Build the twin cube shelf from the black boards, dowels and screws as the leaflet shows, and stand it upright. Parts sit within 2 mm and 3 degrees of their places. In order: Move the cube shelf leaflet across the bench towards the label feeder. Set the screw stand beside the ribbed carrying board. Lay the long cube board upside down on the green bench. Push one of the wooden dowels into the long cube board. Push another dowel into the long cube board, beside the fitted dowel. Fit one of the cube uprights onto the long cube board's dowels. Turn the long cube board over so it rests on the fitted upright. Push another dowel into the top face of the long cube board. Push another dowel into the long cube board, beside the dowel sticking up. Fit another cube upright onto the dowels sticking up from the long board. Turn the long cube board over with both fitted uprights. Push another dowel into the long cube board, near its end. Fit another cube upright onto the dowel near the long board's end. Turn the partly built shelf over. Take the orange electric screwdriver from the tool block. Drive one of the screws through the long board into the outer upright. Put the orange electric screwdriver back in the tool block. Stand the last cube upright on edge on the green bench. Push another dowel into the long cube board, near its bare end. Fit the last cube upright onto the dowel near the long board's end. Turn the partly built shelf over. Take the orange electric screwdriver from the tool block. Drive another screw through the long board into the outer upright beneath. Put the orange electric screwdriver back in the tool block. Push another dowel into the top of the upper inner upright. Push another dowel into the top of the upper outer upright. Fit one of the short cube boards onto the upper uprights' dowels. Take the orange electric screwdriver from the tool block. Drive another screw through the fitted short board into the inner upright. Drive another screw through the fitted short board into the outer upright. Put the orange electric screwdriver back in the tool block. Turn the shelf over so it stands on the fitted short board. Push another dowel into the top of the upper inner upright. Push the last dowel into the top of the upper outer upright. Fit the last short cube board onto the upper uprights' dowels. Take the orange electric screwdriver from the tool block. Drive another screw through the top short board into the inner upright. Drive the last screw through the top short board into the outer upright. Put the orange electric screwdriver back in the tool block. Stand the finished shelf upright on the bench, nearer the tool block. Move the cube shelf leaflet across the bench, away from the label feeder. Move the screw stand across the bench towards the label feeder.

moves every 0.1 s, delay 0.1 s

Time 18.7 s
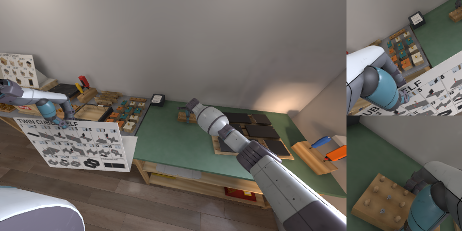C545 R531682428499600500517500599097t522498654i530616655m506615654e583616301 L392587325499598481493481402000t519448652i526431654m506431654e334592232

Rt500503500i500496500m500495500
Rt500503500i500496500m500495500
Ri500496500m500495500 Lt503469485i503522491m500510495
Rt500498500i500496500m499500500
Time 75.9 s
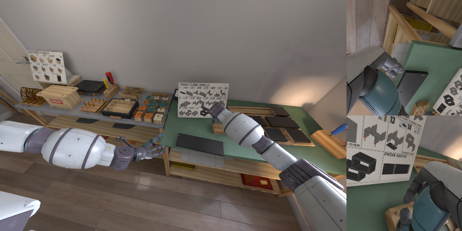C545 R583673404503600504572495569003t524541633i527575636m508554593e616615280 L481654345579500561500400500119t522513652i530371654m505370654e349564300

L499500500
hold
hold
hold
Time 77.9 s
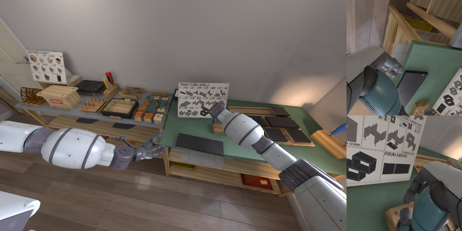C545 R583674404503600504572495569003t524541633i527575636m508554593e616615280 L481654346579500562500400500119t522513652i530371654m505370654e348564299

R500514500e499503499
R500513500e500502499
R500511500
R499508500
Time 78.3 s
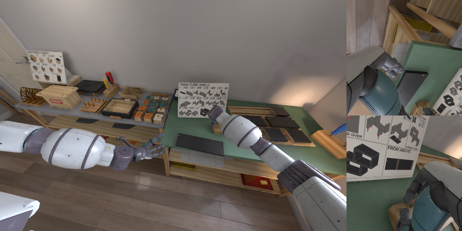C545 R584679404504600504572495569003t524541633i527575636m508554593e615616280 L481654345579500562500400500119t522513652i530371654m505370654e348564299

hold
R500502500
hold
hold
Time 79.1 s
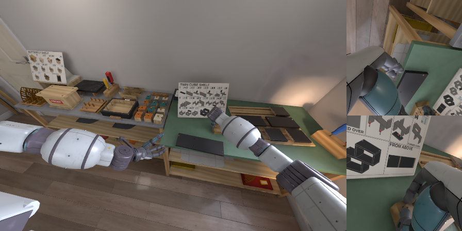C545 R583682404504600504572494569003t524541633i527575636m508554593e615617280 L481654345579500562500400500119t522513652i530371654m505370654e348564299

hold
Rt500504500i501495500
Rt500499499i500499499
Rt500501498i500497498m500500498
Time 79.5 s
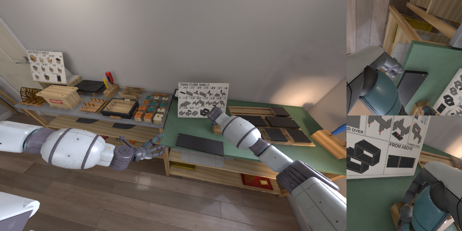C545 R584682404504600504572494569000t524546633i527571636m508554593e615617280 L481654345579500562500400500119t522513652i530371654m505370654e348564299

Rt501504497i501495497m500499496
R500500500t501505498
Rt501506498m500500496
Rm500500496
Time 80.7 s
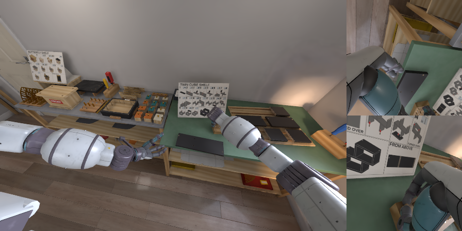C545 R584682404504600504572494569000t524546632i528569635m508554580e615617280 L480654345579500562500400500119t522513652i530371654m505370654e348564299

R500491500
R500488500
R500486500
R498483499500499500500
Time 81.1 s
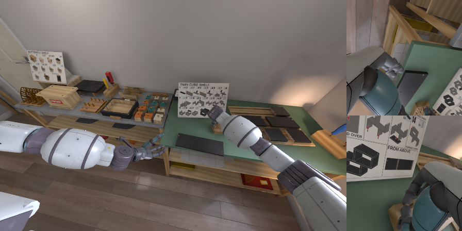C545 R584678404504600504572494569000t524546632i528569635m508556579e615616280 L480654345579500562500400500119t522513652i530371654m505370654e348564299

R496480498500497500500
R493479495500493500500e512491497
R489481492500490500500
R484486488500486500500
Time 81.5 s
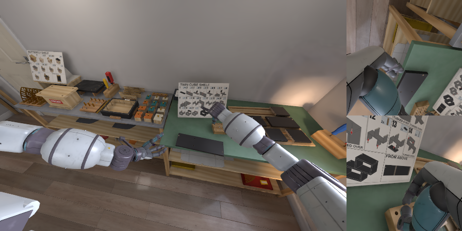C545 R582670403504600504568494573000t524546632i528569635m508556579e618614279 L481654345579500562500400500119t522513652i530371654m505370654e348564299

R480490486500484501500
R480494486500483501500
R479495486500482501500
R479498485500482500500e514494489
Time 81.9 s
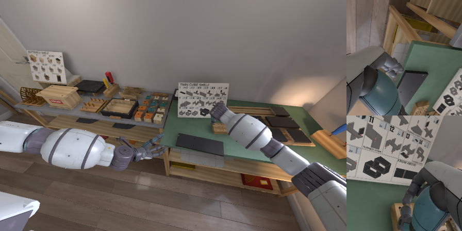C545 R573665397503600506549494587000t524546632i528569635m508556579e625612274 L480654345579500562500400500119t522513652i530371654m505370654e348564299

R479499485500482501500e513494490
R479501485500482501500e512495490
R478503485500482501500e510496490
R479504485500482501500e509496491
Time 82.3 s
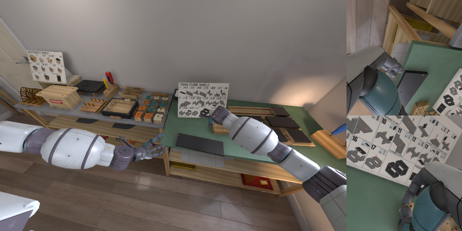C545 R564665391502600507525493597000t524546632i528569635m508556579e630610270 L480654345579500562500400500119t522513652i530371654m505370654e348564299

R479505486500482501500e509496492
R479507485500482501500e508496493
R479507486501482501500
R479505486501482501500
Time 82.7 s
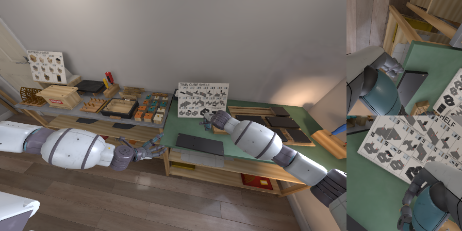C545 R557667386500600507503493600000t524546632i528569635m508556579e632608268 L480654345579500562500400500119t522513652i530371654m505370654e348564299

R479506485500482501500
R479505485500482501500
R479504486500482501500
R479504486500482501500
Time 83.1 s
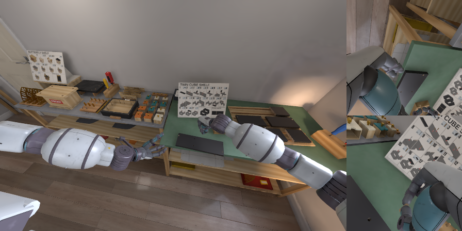C545 R548669380498600508478491597000t524546632i528569635m508556579e634607266 L481654345579500562500400500119t522513652i530371654m505370654e348564299

R480504487500483501500
R483508489500486501500
R487512492500489501500e500496504
R492514495499493500500
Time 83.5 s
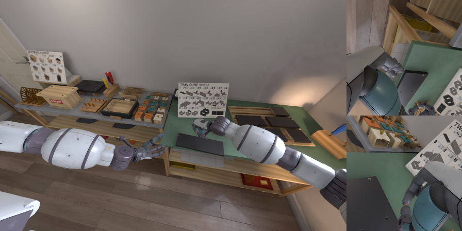C545 R539672374496600508454491588000t524546632i528569635m508556579e635605267 L481654345579500562500400500119t522513652i530371654m505370654e348564299

R497512498
R499509499500499501500
R500506500
hold
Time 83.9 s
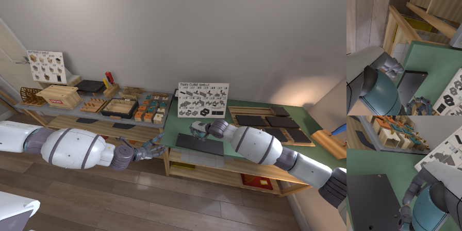C545 R538676373495600508450491586000t524546632i528569635m508556579e635605267 L481654345579500562500400500119t522513652i530371654m505370654e348564299

hold
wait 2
Rt502505498
hold
hold
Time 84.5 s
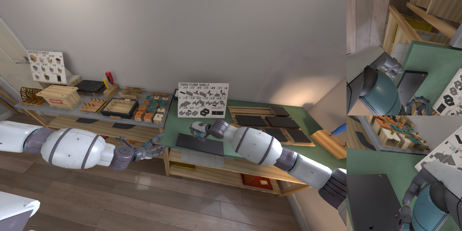C545 R537676373495600508450491586000t525546632i528569635m508556579e635605268 L481654345579500562500400500119t522513652i530371654m505370654e348564299

hold
hold
R500501499
R502505498500500499500
R503509497
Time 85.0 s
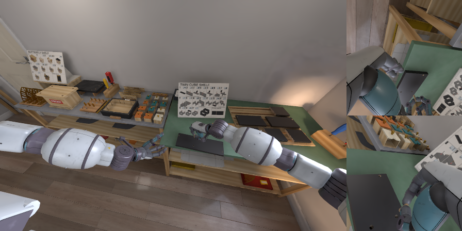C545 R537677373495600508450491586000t525546632i528569635m508556579e635605267 L481654345579500562500400500119t522513652i530371654m505370654e348564299

R503510497
R501508499
R500506501
R500505502
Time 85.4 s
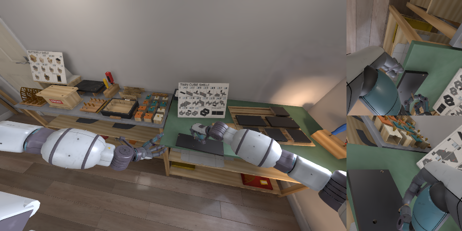C545 R538680372496600508450491586000t525546632i528569635m508556579e634607267 L481654345579500562500400500119t522513652i530371654m505370654e348564299

R500504502
R500503502
R500502501
R500502501
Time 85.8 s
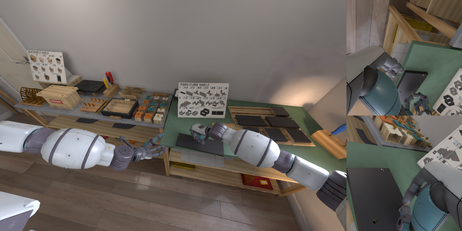C545 R538682373496600508450491586000t525546632i528569635m508556579e634607267 L481654345579500562500400500119t522513652i530371654m505370654e348564299

R500502500
R500503500
hold
hold
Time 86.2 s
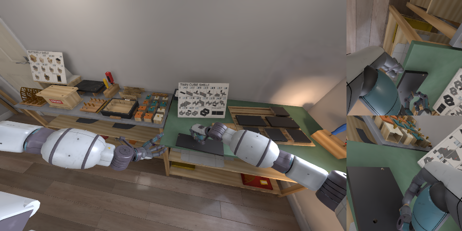C545 R538683373496600508450491586000t525546632i528569635m508556579e634608267 L481654345579500562500400500119t522513652i530371654m505370654e348564299

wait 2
Rt502508497i501494497
Rt503514494i502488494m500499501
Rt504519490i503483490
hold
R499503500t504519489i503482489m500501499
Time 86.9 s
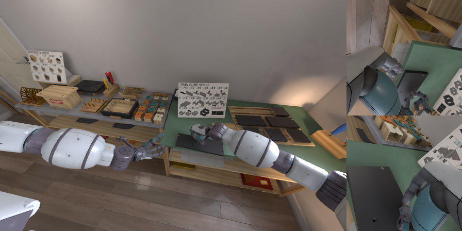C545 R538683373496600508450491586000t525547632i528569635m508555580e634608267 L481654345579500562500400500119t522513652i530371654m505370654e348564299

R500506500i503482490
R500508500
R500509500
R500511500
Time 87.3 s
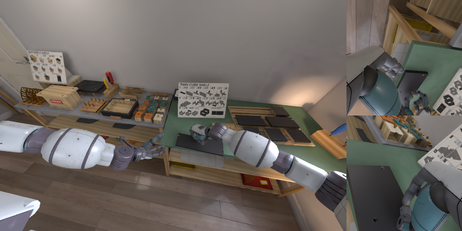C545 R538684373496600508450491586000t525547632i528569635m508556579e633608267 L481654346579500562500400500119t522513652i530371654m505370654e348564300

R500512500
R500512500
R500512500t502519490i503482489
hold
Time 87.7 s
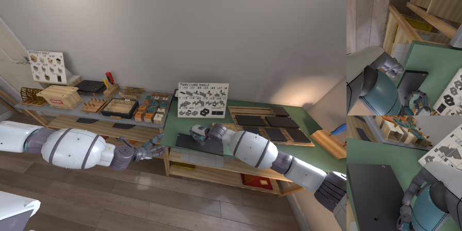C545 R539685374495600508450490586000t525547632i528569635m508556579e633609267 L481654346579500562500400500119t522513652i530371654m505370654e349564300

R500510500
R500507500
R500504500
R500501500
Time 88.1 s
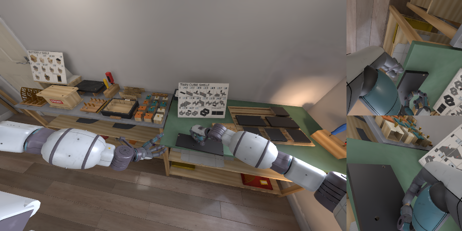C545 R538685373496600508450491586000t524547632i527569635m508556579e633609267 L481654345579500562500400500119t522513652i530371654m505370654e349564300

R500500500
R500499500
hold
hold
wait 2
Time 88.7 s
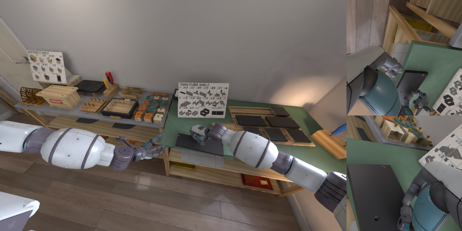C545 R538685373496600508450491586000t524547633i527569635m508556579e633609266 L481654345579500562500400500119t522513652i530371654m505370654e348564299

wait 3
Rt501510495i502490495
R500500500t500500499i500499500
Rt500499500i500501500
R500498500
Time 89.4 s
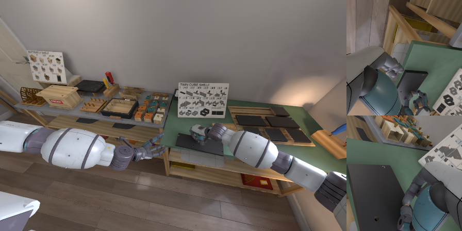C545 R538684373496600508450491586000t524546633i527569636m508556579e633609266 L481654345579500562500400500119t522513652i530371654m505370654e348564299

R500495500t500499500i500501500
R501490500
R501484500t500496500i499504500e506490503
R503478501i499505500m500499505
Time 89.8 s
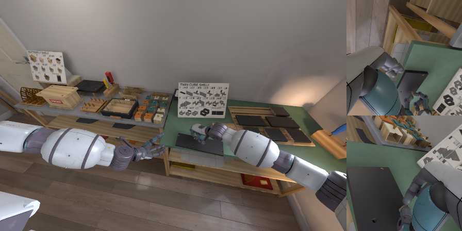C545 R539682373496600508450491586000t524545633i527571636m508556579e634608266 L481654345579500562500400500119t522513652i530371654m505370654e348564299

R510476504500499500500m500500507
R519477508m500500507
R529482512499498500500m500500507
R536487514498498500500m500500503
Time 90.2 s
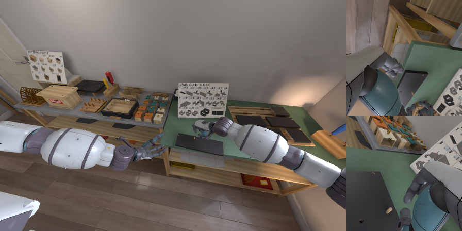C545 R546671376496600508449491585004t524541633i526576636m508556587e639600267 L481654345579499562500400500119t522513652i530371654m505370654e348564299

R540491516498498500500m500500503
R541492517499498500500m500500503
R542493517499497499500
R542493516499497499500e509481501
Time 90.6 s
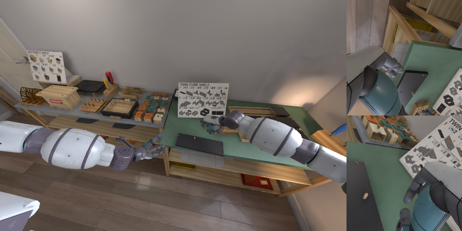C545 R560668381496600506446493584004t524541633i526576636m508555590e643594267 L480654345579500562500400500119t522513652i530371654m505370654e348564299

R541493516499498500500m500499502
R540496516499498500500
R533503513499498500500
R525510510
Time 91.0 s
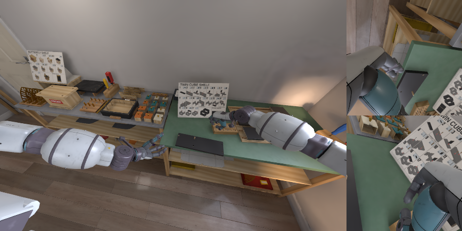C545 R577666388497600505443494582004t524541633i526576636m509554593e646587267 L480654345579500562500400500119t522513652i530371654m505370654e348564299

R515516506
R507517503
R502512501
R501507500499500499500
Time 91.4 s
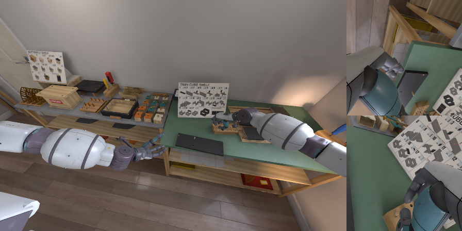C545 R582672390496600505443494582004t524541633i526576636m509554593e644589267 L480654345579500562500400500119t522513652i530371654m505370654e348564299

hold
hold
hold
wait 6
R500503500
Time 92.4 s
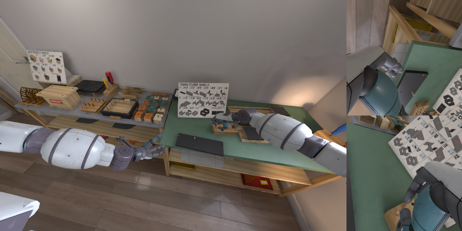C545 R583673390497600504443495582004t524541633i526576636m509554593e644590268 L481654345579500562500400500119t522513652i530371654m505370654e348564299

R500506500501500501500
R499511499
R499513499
R499514500
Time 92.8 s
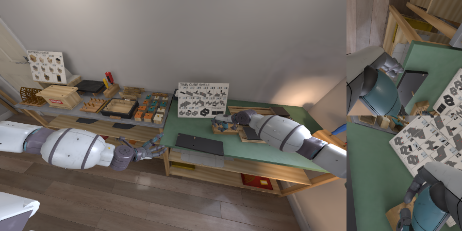C545 R582677390496600504443494582004t524541633i526576636m509554593e643592267 L480654345579500562500400500119t522513652i530371654m505370654e348564299

R500513501e497503503
R500511500
R501508500
R501504500
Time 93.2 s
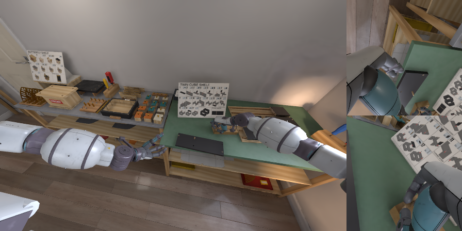C545 R582681390496600504443494582004t524541633i526576636m509554593e642593268 L480654345579500562500400500119t522513652i530371654m505370654e348564299

R500502500
hold
hold
hold
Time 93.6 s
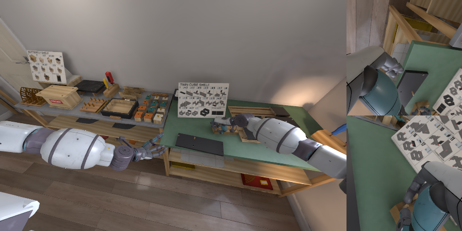C545 R582681390496600505443494582004t524541633i526575636m509554593e642593268 L480654345579500562500400500119t522513652i530371654m505370654e348564299

hold
Rt500502500i500498500
Rt500505500i501495500
hold
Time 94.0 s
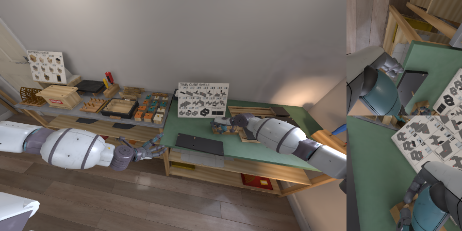C545 R582681390496600505443494582001t524543633i527574635m509554593e642593268 L480654345579500562500400500119t522513652i530371654m505370654e348564299

Ri501495500
Rt500503500i500495500
Rt500499500i500499500
Rt501502498i500498498m500500498
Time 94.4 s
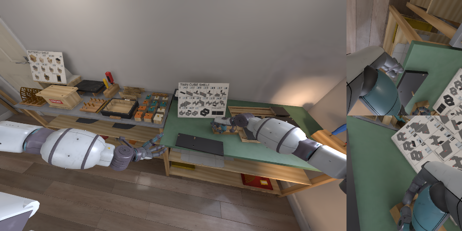C545 R582681390496600505443494582000t524545633i527569636m509554593e642593268 L481654345579500562500400500119t522513652i530371654m505370654e348564299

Rt501504497i501496497m500499496
Rt501505497
Rt501505498i501495498m500500496
Rm500500496
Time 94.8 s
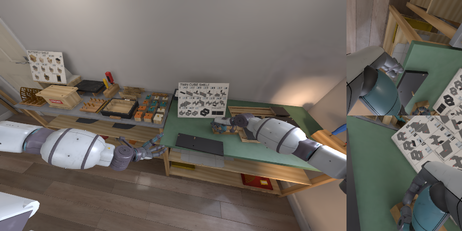C545 R582682390496600505443494582000t524546632i528569635m509553589e642593268 L480654345579500562500400500119t522513652i530371654m505370654e348564299

Rm500500496
Rt501505498m500500496
Rt500503499i500498499m500500496
Rt500502500i500499500m500500496
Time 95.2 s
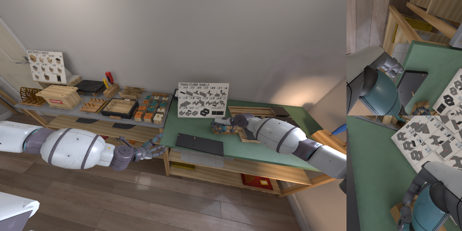C545 R582682390496600505443494582000t524546632i528569635m509554583e642593268 L480654345579500562500400500119t522513652i530371654m505370654e348564299

R500499500m500501498
R500497500
R500494500i501497499m500501501
R500492500
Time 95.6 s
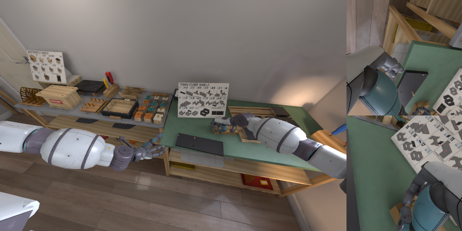C545 R582681390496600505443494582000t524545633i527569635m509555581e642593268 L480654345579500562500400500119t522513652i530371654m505370654e348564299

R500489500
R500486500
R498483499
R493481496
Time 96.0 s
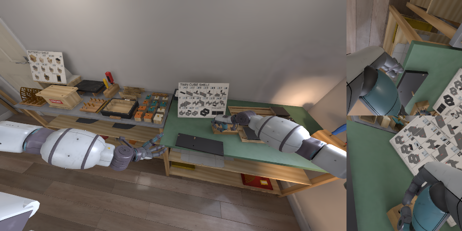C545 R582676390496600505443494582000t524545633i528569636m509555582e643591268 L480654345579500562500400500119t522513652i530371654m505370654e348564299

R485483490
R477487484501501500500
R467494477501502500500
R460499473t501504499e502504493
